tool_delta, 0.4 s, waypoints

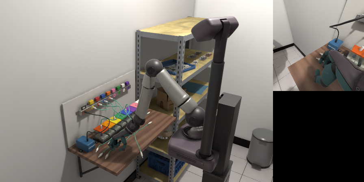R -117 947 1213, -11 88 -47, -99 -5 13, 11, tips 17 29 106, 18 66 107, 6 43 74, -10 40 66, -21 39 60. Base. Camera 1854, 0 41 91, 100 0 0

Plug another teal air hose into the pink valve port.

R478550511499498516501t500500500i500500500m500500500r499500500l500500500 B500500500
